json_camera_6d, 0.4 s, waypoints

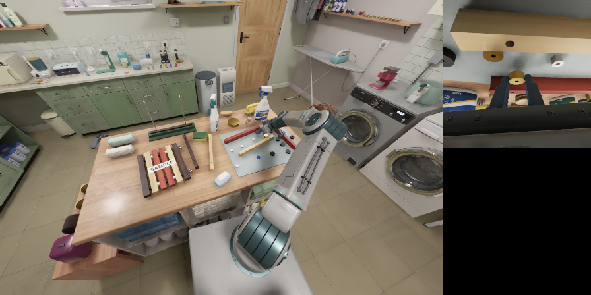R 257 -110 1017, -42 22 88, -72 51 -47, 25. Base. Head -14 48. Camera 724, 0 -67 -74
{"arm": {"position": [0.257, -0.110, 1.017], "rotation": [0.553, 0.831, 0.061, -0.719, 0.513, -0.469], "gripper": 0.025}, "base": [0.000, 0.000, 0.000], "head": [-0.245, 0.838]}

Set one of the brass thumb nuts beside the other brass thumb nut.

{"arm": {"position": [0.257, -0.100, 1.029], "rotation": [0.553, 0.831, 0.059, -0.718, 0.512, -0.472], "gripper": 0.014}, "base": [0.000, 0.000, 0.000], "head": [-0.245, 0.838]}
